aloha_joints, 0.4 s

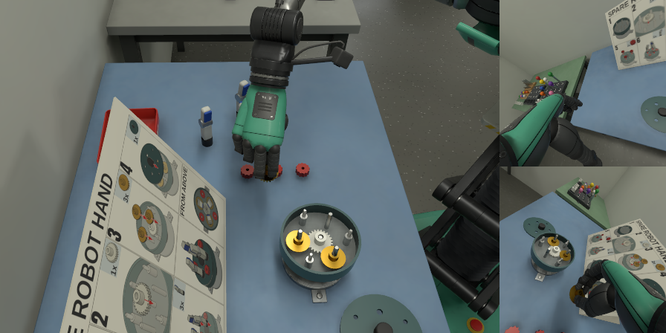R joints 105 81 -93 108 98 -54 -13, 519 -303 125, 1 0 -100, 79 61 0, 7, tips 15 35 124, 24 58 125, 6 57 126, -10 40 58, -21 40 53. L joints 86 49 -51 112 60 -98 50, 542 178 242, 0 0 -100, -100 0 0, 96, tips 15 12 123, 21 -106 124, 4 -106 125, -12 -107 122, -28 -104 102. Torso joints 195. Base. Camera 849 8 686, -42 -46 -78, -75 66 2
[1.505, 0.851, -0.888, 1.953, 1.040, -1.706, 0.867, 1.00, 0.015, 0.012, 0.123, 0.021, -0.106, 0.124, 0.004, -0.106, 0.125, -0.012, -0.107, 0.122, -0.028, -0.104, 0.102, 1.833, 1.405, -1.623, 1.887, 1.717, -0.951, -0.219, 0.08, 0.015, 0.035, 0.124, 0.024, 0.058, 0.125, 0.006, 0.057, 0.126, -0.010, 0.040, 0.058, -0.021, 0.040, 0.053, 0.195, 0.000, 0.000, 0.000]

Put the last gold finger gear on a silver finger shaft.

[1.505, 0.851, -0.888, 1.954, 1.040, -1.706, 0.868, 1.00, 0.015, 0.012, 0.123, 0.021, -0.106, 0.124, 0.004, -0.106, 0.125, -0.012, -0.107, 0.122, -0.028, -0.104, 0.102, 1.807, 1.182, -1.515, 1.794, 2.028, -1.155, -0.725, 0.00, 0.015, 0.044, 0.121, 0.023, 0.054, 0.124, 0.006, 0.053, 0.123, -0.011, 0.042, 0.056, -0.021, 0.041, 0.051, 0.195, 0.000, 0.000, 0.000]
